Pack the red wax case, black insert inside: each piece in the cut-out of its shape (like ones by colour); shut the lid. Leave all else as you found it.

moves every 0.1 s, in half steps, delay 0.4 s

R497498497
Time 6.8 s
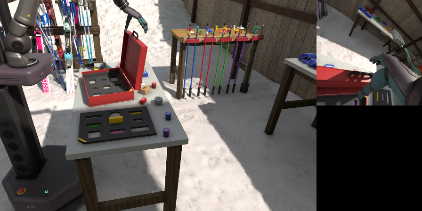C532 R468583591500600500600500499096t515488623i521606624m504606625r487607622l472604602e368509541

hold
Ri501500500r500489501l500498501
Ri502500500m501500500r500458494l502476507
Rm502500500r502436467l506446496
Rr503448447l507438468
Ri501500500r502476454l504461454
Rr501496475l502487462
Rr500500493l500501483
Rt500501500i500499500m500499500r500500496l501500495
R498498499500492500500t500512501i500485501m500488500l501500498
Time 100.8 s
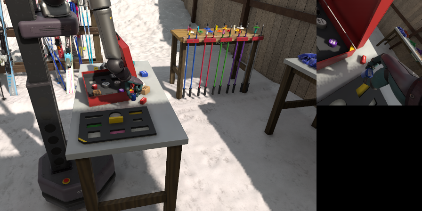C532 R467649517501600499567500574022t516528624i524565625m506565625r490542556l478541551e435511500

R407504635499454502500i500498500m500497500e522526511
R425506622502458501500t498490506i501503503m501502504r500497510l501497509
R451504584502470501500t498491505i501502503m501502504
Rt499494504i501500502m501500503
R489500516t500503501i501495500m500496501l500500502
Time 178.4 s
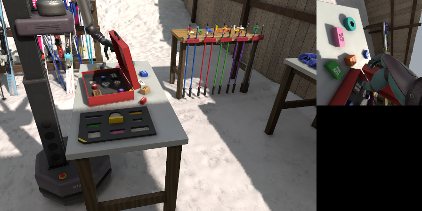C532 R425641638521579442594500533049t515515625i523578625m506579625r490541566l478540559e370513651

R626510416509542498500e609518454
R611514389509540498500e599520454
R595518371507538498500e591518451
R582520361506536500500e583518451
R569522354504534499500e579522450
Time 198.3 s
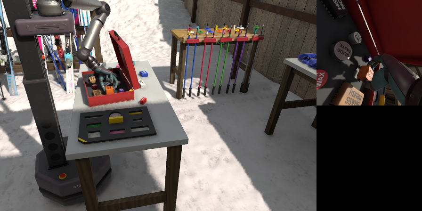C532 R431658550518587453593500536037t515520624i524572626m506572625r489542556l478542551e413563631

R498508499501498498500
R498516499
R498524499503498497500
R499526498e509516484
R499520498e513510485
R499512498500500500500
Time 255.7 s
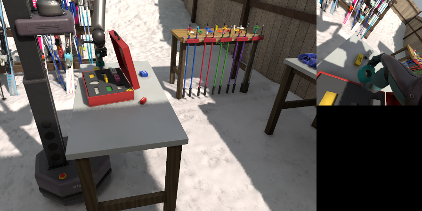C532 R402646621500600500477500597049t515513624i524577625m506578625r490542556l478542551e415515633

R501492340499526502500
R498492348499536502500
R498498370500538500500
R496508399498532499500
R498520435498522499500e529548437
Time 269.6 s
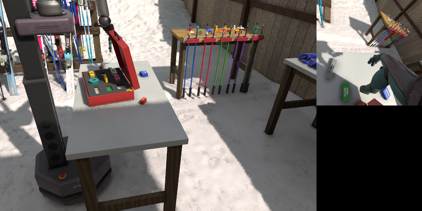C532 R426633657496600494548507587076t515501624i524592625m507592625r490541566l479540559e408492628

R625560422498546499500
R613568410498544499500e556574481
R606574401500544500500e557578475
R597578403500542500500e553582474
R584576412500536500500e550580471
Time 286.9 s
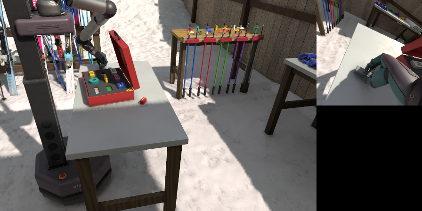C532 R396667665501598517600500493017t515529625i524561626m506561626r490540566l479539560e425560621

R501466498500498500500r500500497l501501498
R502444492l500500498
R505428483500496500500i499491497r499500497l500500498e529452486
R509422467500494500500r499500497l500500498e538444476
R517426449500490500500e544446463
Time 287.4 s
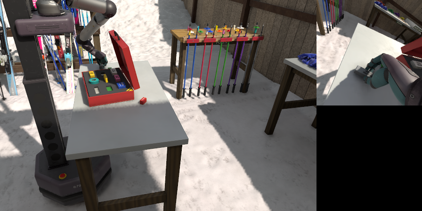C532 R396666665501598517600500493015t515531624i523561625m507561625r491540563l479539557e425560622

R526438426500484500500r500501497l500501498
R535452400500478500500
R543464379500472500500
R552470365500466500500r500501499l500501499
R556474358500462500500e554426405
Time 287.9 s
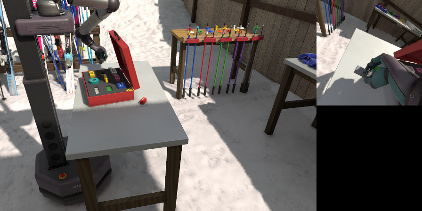C532 R397655661501598517600500496015t515531624i524561625m507561625r490540559l479540554e430551619

R559476355500460500500
R559478355500460500500r500501499l500501499
R561478355498462499500
R561478355498466501500
R563478356498472501500
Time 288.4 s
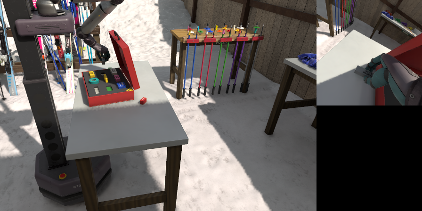C532 R406647638498598518599499517015t515531624i524561625m507561625r490542557l478541552e440538605

R563480356499476502500
R563480356500480500500
R561480355500484500500
R561480355500486500500
R557480354500488500500
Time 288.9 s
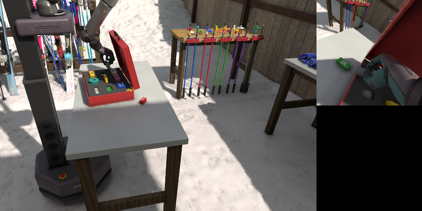C532 R418643611493599516592500539015t515531624i524561625m507561625r490542556l478542551e447523585

R551482352
R535486350
R515492348
R489500357499504502500
R460508372499510502500
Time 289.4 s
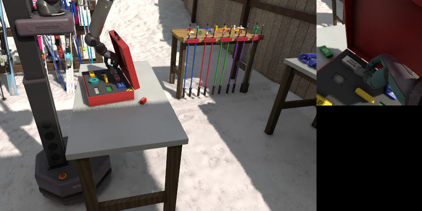C532 R430640585492598516588500548015t515531624i524561625m507561625r490542556l478542551e447511563

R434516389500514500500
R409524403500518500500
R405530418500520500500
R414534436500518500500
R436536454
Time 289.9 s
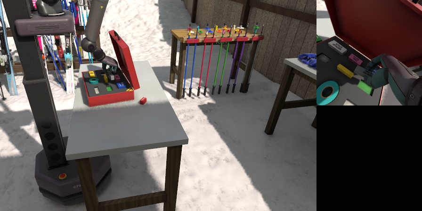C532 R431639558492598516588500547015t515531624i524561625m507561625r490542556l478542551e442507542

R460540474498508499500
R479534488
R491524495
hold
R498504499500500500500
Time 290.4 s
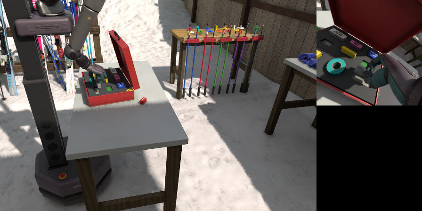C532 R416645544493598517593500537015t515531624i524561625m507561625r490542556l478542551e439519526

hold
hold
hold
hold
hold
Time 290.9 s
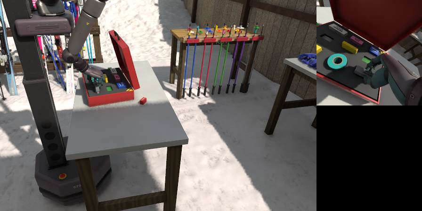C532 R414649543494599516593500536015t515531624i524561625m507561625r490542556l478542551e438524523

hold
R497500503
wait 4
R499508502502502501500
R499516502501502502500
R499524502
R499526502501502502500
hold
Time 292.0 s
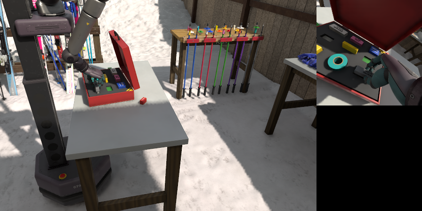C532 R414649543494598516593500536015t515531624i524561625m507561625r490542556l478542551e438525523

hold
R498504499
hold
hold
Rt503517495i499492498
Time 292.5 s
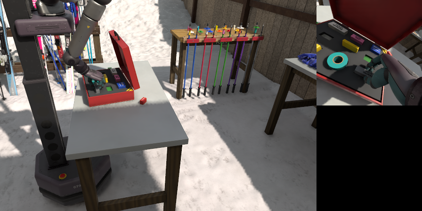C532 R414653543492598517594501535015t515531624i524561625m507561625r490542556l478542551e438528522

Rt502513496i499494498m499494498
Rt501504499i500498499m500498499
R500496500t499499500i500501500m500501500
Rt499497500i500503500m500503500
R500492500t500496500i500505500m500506500
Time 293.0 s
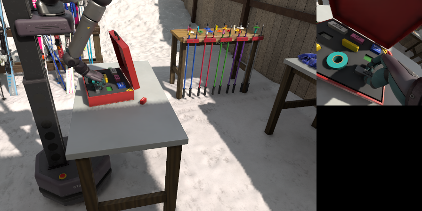C532 R414654543493598517594501535015t515531624i524561625m507561625r490542556l478542551e438529522

R498482499t500483500i500518500m500518500r500500503l501498503
R501472498t500483500i500518500m500519500r500499504l501497504
R512464493498494499500t500488500m500514500r500498507l500498504
R530462484496488499500r500500504l501498504
R559462467497478497500r500500504
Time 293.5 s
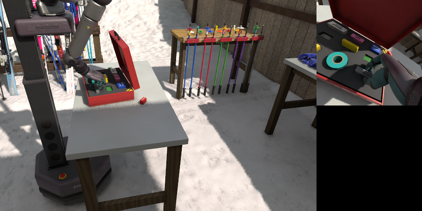C532 R414653543492598517594501535021t515527624i524563625m507564625r490542556l478542551e438528522

R587464450495470496500r500500502l501499503
R612466437493462496500r500500502
R626472426491456495500r500500502
R636476427488454492500l500500501
R641482430486454490500r500499501
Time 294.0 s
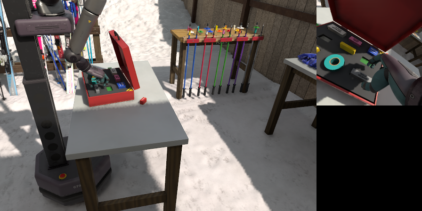C532 R418648541492598516592501539055t515512624i524581625m507582625r490541563l479539557e439520525

R647490447482458484500l500501501
R650498464479460479500
R648512493480460475500
R643524518480460475500
R626542545484458477500
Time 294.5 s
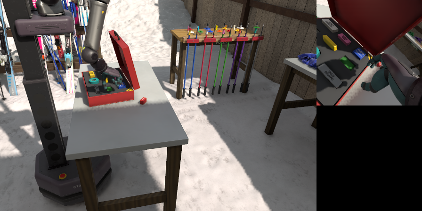C532 R438643530492599509580501560055t515512624i524581625m507582625r490541565l479538559e441511533

R606556560485458479500
R580564561490462483500
R557566554494470486500
R533560537496480491500
R517552521
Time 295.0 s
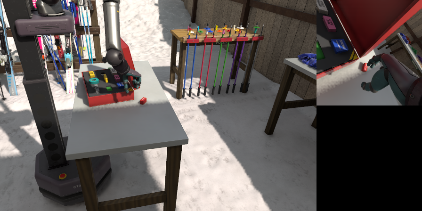C532 R469645526506600495559500581055t515512624i524581625m507582625r490540566l479539559e444515541

R505536510
hold
hold
hold
hold
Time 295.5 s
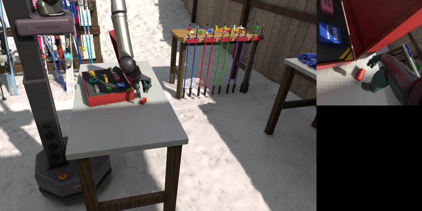C532 R481656534515599493543500590055t515512624i524581625m507582625r490540566l479539559e447527546

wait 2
R498512501500502500500
R498526501500504500500
R498538501500506500500
R500540500501506498500
R500530500
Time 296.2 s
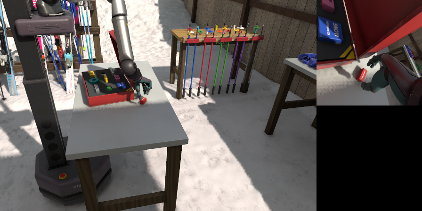C532 R482660535515599493542500591055t515512624i524581625m507582625r490540566l479539559e447530546

hold
R498506501498502499500
R498502501
hold
R498498501500500500500
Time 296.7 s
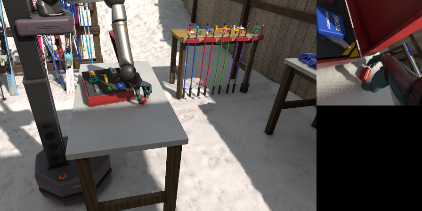C532 R482666535515599493545500589055t515512624i524581625m507582625r490540566l479539559e447535545

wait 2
Rt500505500i500495500m499495500
hold
Rt500505500i500495500
Rt500504500i500495500m500496500
Rt500504500i500495500m500496500
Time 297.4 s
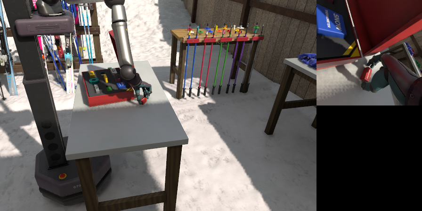C532 R482667535515598492545500589055t515512624i524581625m507582625r490540566l479539559e447536545

Rt500504500i500495500m500496500
Rt500499500i500501500m500496500
Rt500504499i499498500m500499500
Rt501511498i499495499m500497499r500500498l500500498
Rt501518496i499491498m500494498r500500497
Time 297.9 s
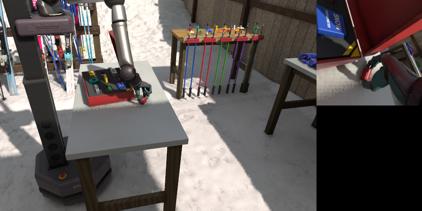C532 R482667535515599492545500589042t515517625i524574625m506575625r490540566l479539559e447536545

R498490499t501518497m500493498l501500497
R498476499t501518497i499491498m500492498r500500497
R494460492r500500497l501501498
R489450482l500500498
R476446466500498500500r500500497l500500498
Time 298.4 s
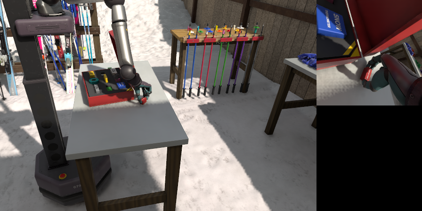C532 R482667535515599492545500589039t515519624i524573625m506574625r490540564l479539558e447536545

R463446450
R443450440500494500500r500501497l500501498
R418454437500492500500
R398458450500486500500
R381458472500478500500r499501498l500501498
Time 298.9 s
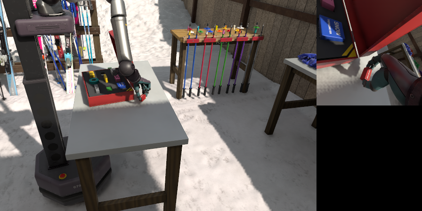C532 R480660532516598492545500589039t515519624i524573625m506574625r491540560l479540554e447530544

R372458503500472500500e488456484
R372458532500466500500e490452497
R378458563502464501500
R389462589502462501500r500502499
R399466610502462501500
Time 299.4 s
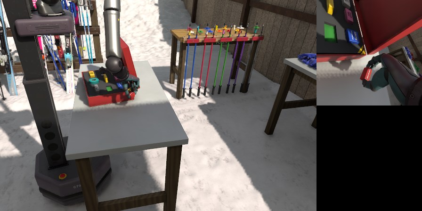C532 R464651523516598493538500593039t515519624i524573625m506574625r490541557l479541552e445522538

R408470623499462502500
R417472630499464502500
R422474634499466502500
R425478637500468500500
R429480638502468501500
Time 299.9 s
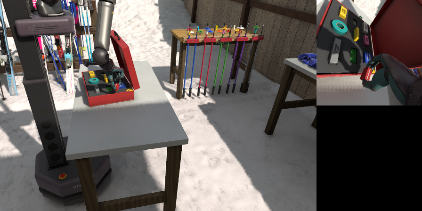C532 R442644536518598497515500599039t515519624i524573625m506574625r490543555l478541551e444513541

R430482640502468501500
R432484641502468501500
R432488641500468500500
R432496641500468500500
R434506633500470500500
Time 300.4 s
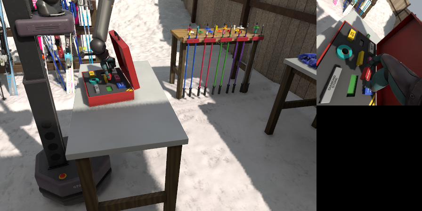C532 R429640562518598501493500600039t515519624i524573625m506574625r490543555l478541551e445507555

R442518621500474500500
R451528596502478501500
R465538571502484501500
R476544545502490501500
R486548525
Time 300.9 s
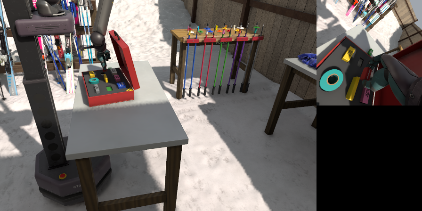C532 R418639586517598504475500597039t515519624i524573625m506574625r490543555l478541551e445505572

R492542512500496500500
hold
hold
hold
hold
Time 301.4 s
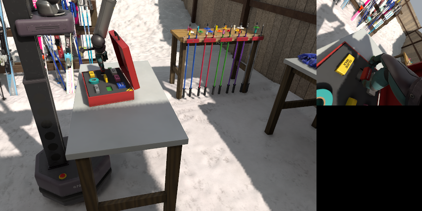C532 R411647600516598506465500594039t515519624i524573625m506574625r490543555l478541551e446513583

hold
R499500498
hold
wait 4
R499498498
hold
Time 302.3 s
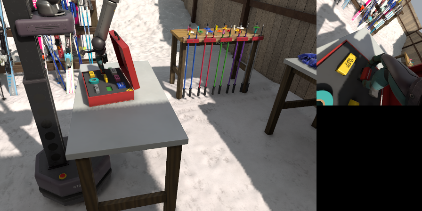C532 R411649601516598506464500593039t515519624i524573625m506574625r490543555l478541551e446517584

hold
R499508498501504502500
R501516496501506502500
R501524496
R501526498
hold
R498512499
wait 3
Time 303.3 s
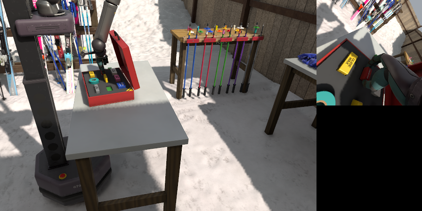C532 R411652600515599506466499594039t515519624i524573625m506574625r490543555l478541551e447520583

R499498498t501513498i500493499m500493498
Rt500504500i500498500m500498500
R499496498t500499500i500501500m500501500
R498492499t500497500i500503500m500503500
R498478499t500496500i500505500m500505500
R498460501500498500500t500483500i500517500m500517500r500498504l500500503
R497432510500492500500t500483500i500518500m500517500r500499503l500499503
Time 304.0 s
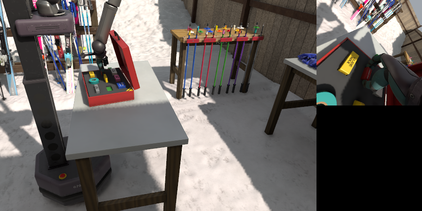C532 R411654600515599506466499594040t515519624i524573625m506574625r490543555l478541551e447521583

R494404521500484500500r500498507l501498506
R489384538501472498500r500499504l500499504
R485372552501462498500t500499500l500500503
R484372568503456497500r500500502l500500502
R485376579503458497500r500500502
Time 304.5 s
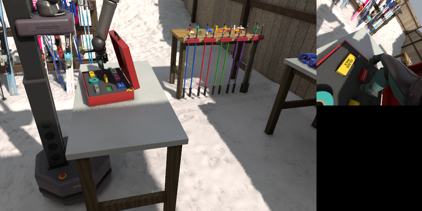C532 R411647601515599507465499593074t515502625i524591626m506591625r490542559l478541554e446516583

R490386593504468495500r500500502
R494396607r500500502l500500501
R500412621501496496500
R506424631503510497500r500500502
R512438639504522495500
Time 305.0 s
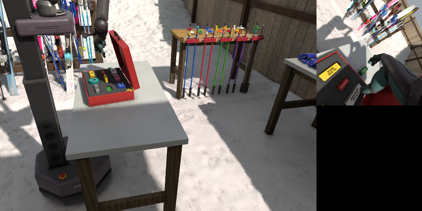C532 R409626611515598511445499584079t515500625i524594625m506593625r490541563l478540558e434489589

R517448644504534495500l501499501
R518462640504542495500
R518476632504546495500
R513496612504550495500
R510518588504550495500
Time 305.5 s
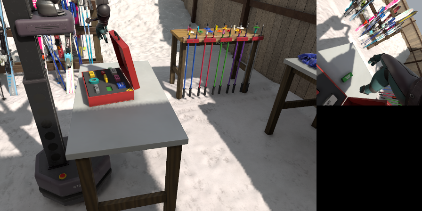C532 R410609636518598512444500583079t515500625i524594625m506593625r490541566l478540559e417472595

R507544554504550493500
R506566523502550492500
R503594484501548490500
R502614457501544490500
R500630435499532489500
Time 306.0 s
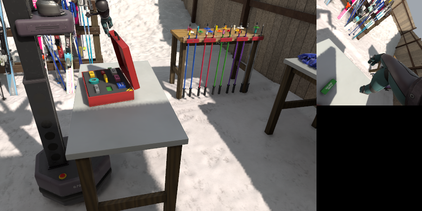C532 R413606658523597508468500595079t515500625i524594625m506593625r490541566l479539560e407470606

R500636427499520489500e510646596
R498638422499500489500e525658578
R497636424501482490500
R495634430500470492500
R496628443502470494500
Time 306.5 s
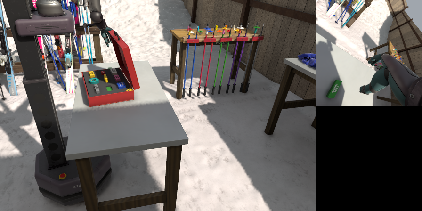C532 R414626656528596501499500600079t515500625i524594625m506593625r490541566l479539560e401485628

R495610459501476496500
R497588474
R498556487
hold
hold
